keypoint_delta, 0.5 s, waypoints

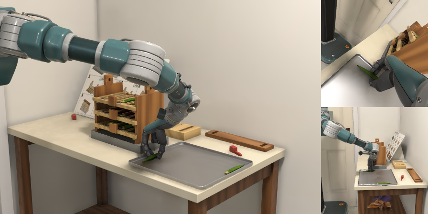R -18 543 1499, 0 100 1, -82 0 57, 19, tips 15 30 124, 24 64 125, 7 65 125, -9 40 66, -21 39 60. Base. Camera 1342, 0 25 97, 100 0 0

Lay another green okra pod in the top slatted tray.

R500502499491501506509501494t500506500i500494500m500494500r500500499l500500500 B500500500
